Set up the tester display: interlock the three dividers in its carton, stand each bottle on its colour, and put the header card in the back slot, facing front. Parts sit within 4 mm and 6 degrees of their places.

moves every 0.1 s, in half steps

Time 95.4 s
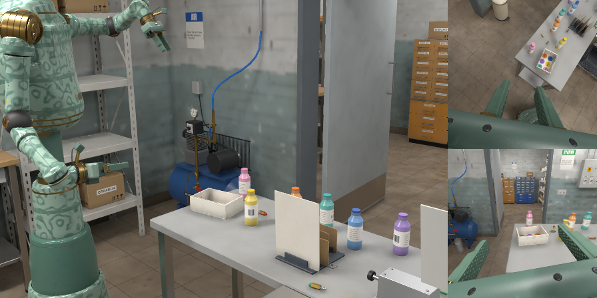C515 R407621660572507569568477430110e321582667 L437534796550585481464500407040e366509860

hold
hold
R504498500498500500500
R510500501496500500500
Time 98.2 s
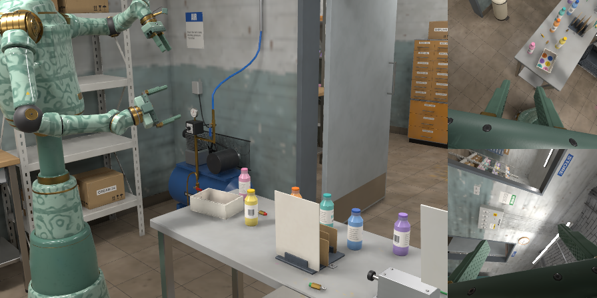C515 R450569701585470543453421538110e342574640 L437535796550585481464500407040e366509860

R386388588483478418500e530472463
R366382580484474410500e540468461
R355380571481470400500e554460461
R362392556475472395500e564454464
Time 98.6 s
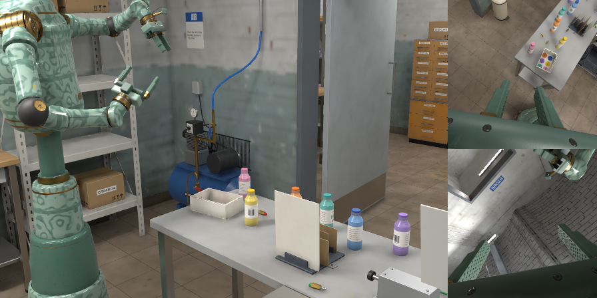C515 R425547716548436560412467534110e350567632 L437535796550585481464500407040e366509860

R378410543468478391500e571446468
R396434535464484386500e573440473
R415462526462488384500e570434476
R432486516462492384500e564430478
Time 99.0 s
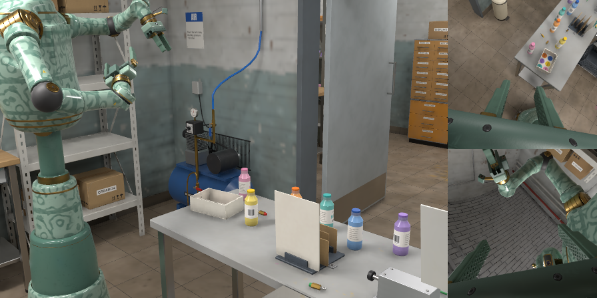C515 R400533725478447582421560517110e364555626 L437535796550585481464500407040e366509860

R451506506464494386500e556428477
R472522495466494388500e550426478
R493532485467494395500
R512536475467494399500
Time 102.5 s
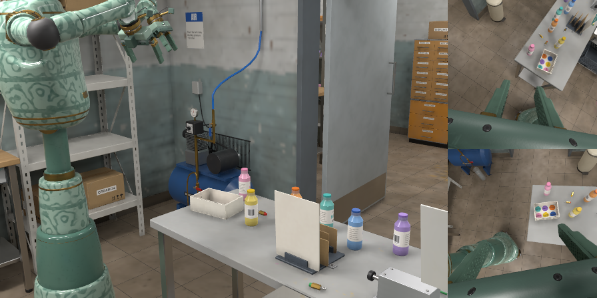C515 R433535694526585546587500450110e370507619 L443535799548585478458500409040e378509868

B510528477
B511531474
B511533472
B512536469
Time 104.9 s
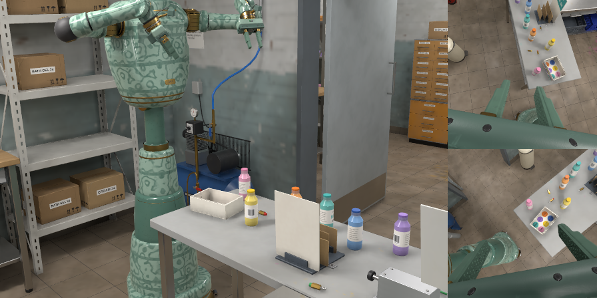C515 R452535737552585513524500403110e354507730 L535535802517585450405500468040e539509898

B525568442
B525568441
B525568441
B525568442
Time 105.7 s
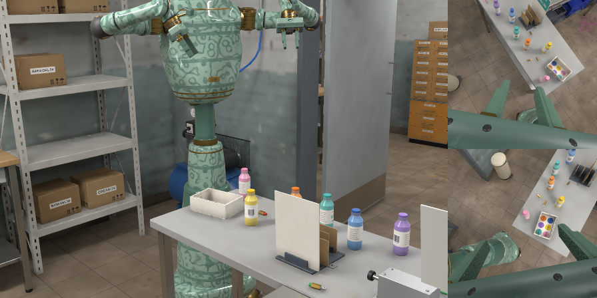C515 R469535748553585495490500400110e376507777 L569535782500585447400500501040e608509869

B525566443
B524566444
B523565445
B523564445
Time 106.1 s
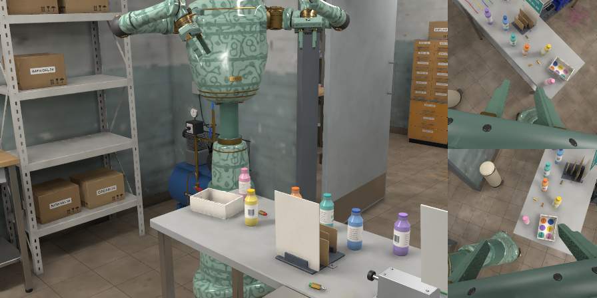C515 R481535752551585485471500404110e393507796 L585535766490585448402500520040e636509846

B523563445
B523561447
B522560448
B522559449
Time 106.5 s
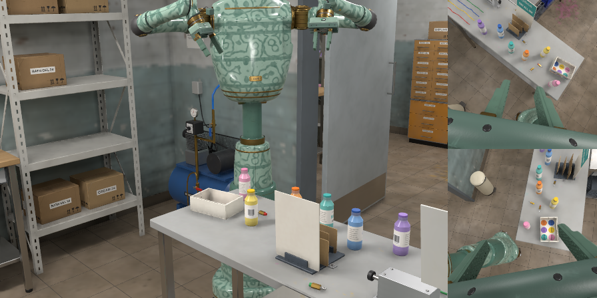C515 R490535753548585477456500410110e411507811 L596535750481585450407500536040e659509821

B521558451
B520556453
B519553454
B519552455
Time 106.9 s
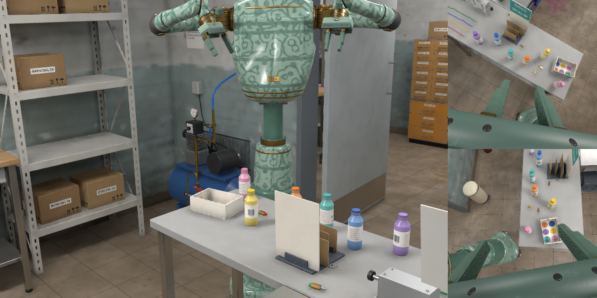C515 R499535753544585471445500417110e429507821 L603535736475585453412500548040e676509795

B518550457
B517549458
B516546461
B515544463
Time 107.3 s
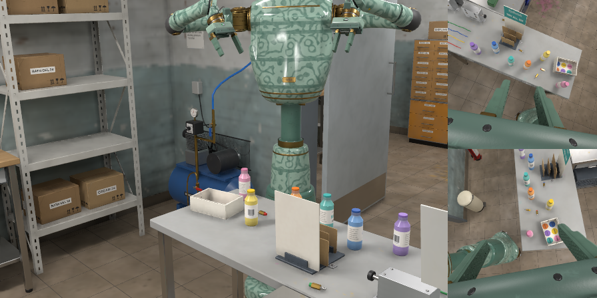C515 R507535751540585465433500426110e446507829 L607535719468585457420500560040e688509771

B514541464
B514539466
B513537469
B512534471
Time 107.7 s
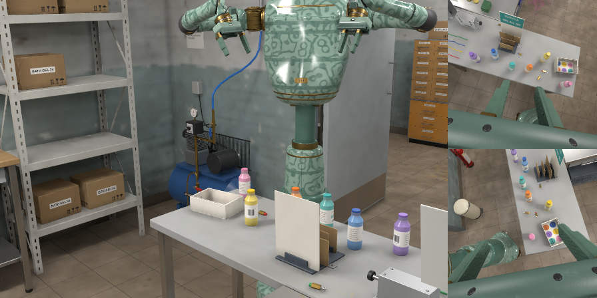C515 R513535750536585461426500433110e460507833 L609535707464585461427500568040e695509750

B510531473
B509529475
B509527477
B508523481
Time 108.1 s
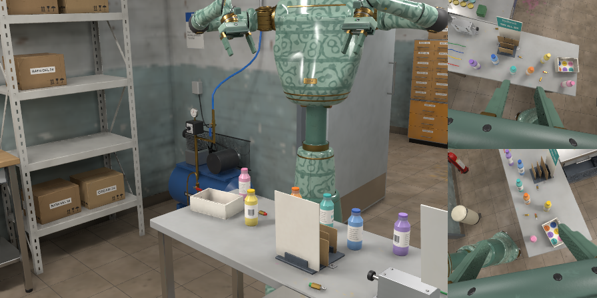C515 R517535748532585458421500439110e471507835 L610535699461585464432500573040e699509734

B507520483
B506518485
B505515487
B504512490
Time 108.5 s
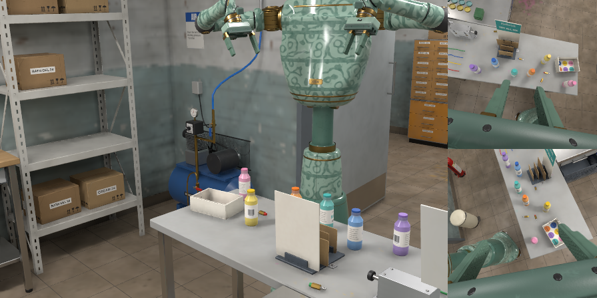C515 R519535747531585457418500442110e478507836 L610535693460585466435500576040e700509724

B503509493
B502506495
hold
hold
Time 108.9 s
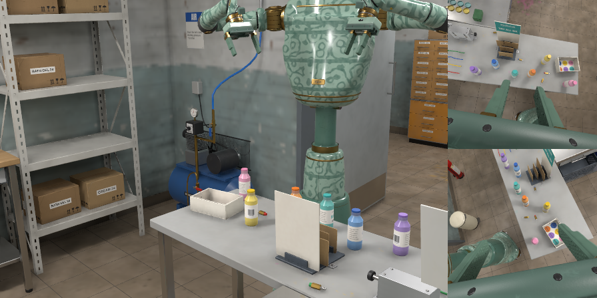C515 R521535746530585456417500444110e480507836 L610535691459585466437500578040e701509721

hold
hold
hold
hold
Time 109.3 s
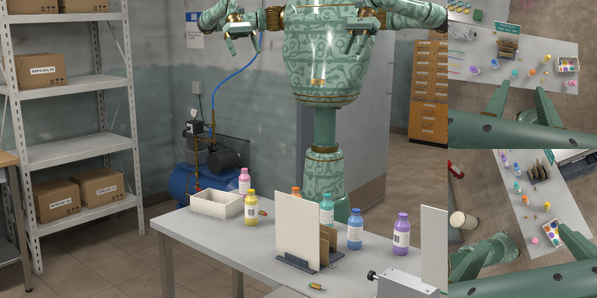C515 R520535747530585456417500444110e480507836 L610535691459585466437500577040e701509721

hold
hold
hold
B501501500
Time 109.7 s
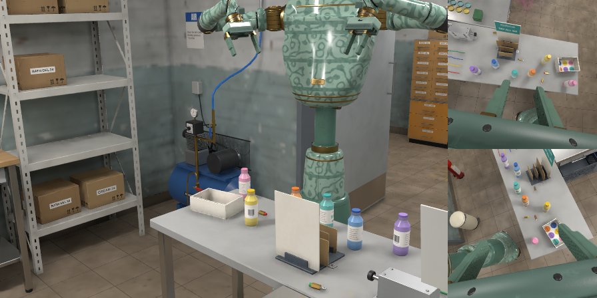C515 R520535746530585456417500444110e480507836 L610535691459585466437500577040e701509721

B503503499
B506506497
B508508496
B511511495
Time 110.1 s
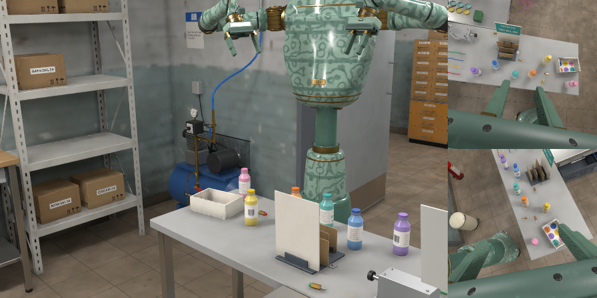C515 R521535744530585456417500445110e481507834 L610535688459585466437500578040e701509718

B514514494
B517516493
B519518492
B521521491
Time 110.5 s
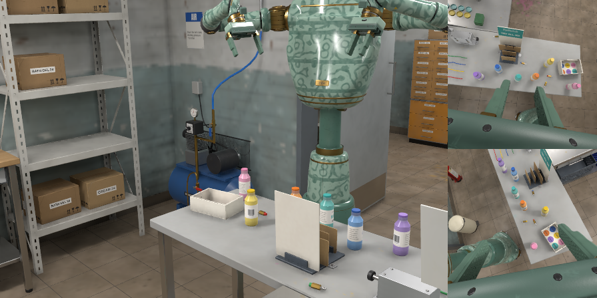C515 R522535738529585455416500446110e484507827 L610535681458585467439500579040e702509706

B523523490
B525524489
B526525489
B527526488
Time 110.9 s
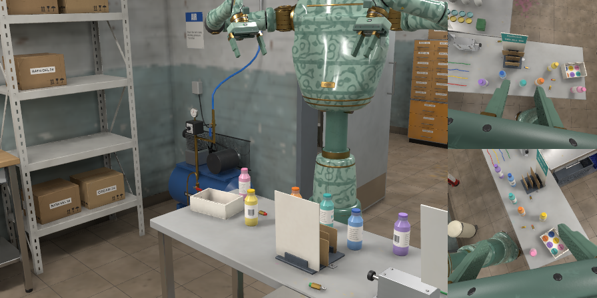C515 R524535725527585454414500449110e489507817 L611535665457585469442500581040e703509689

B528528488
B529528487
B530528487
B530529487
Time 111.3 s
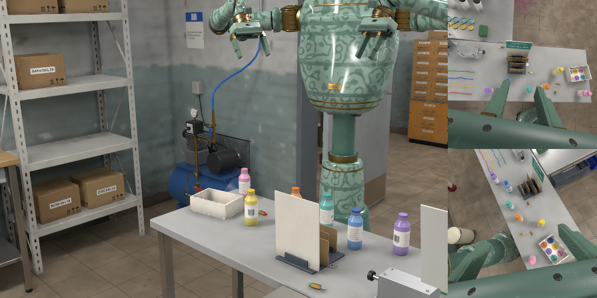C515 R526535712525585453412500453110e494507805 L610535648456585470445500583040e703509669

B529528488
B528527488
B527527488
B526526489
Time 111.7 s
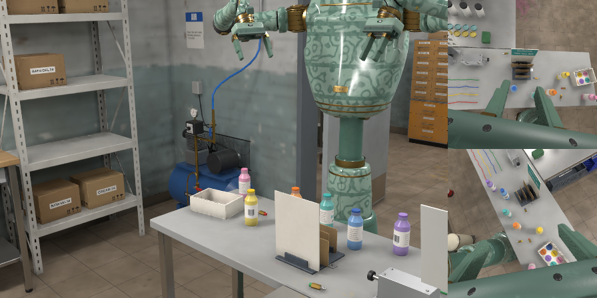C515 R527535699524585452410500456110e499507793 L609535632455585472448500585040e703509650

B525525489
B524523490
B522521491
B519519492
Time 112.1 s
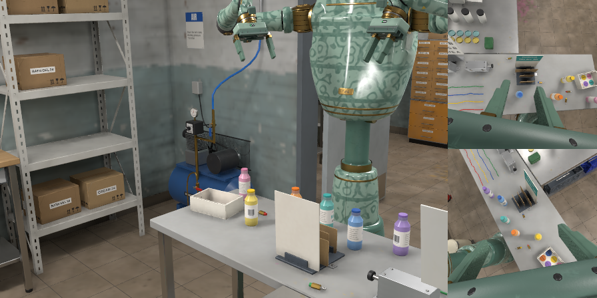C515 R528535687522585452409500459110e503507783 L607535618454585474451500587040e702509633

B517517492
B515515493
B512512495
B510509496
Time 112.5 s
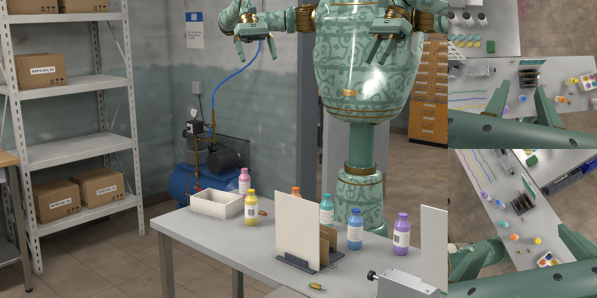C515 R528535681521585451408500460110e505507776 L606535610453585475452500588040e701509622

B507506497
B504504498
hold
hold
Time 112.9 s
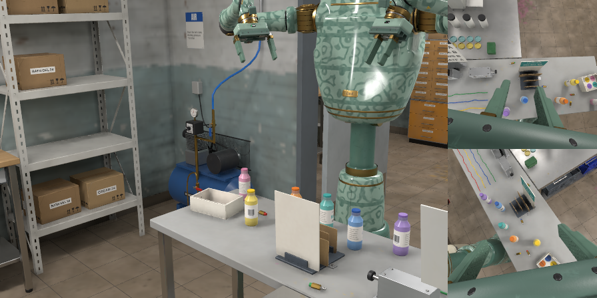C515 R528535678521585451408500461110e506507774 L605535607453585475453500588040e701509619

hold
hold
hold
hold
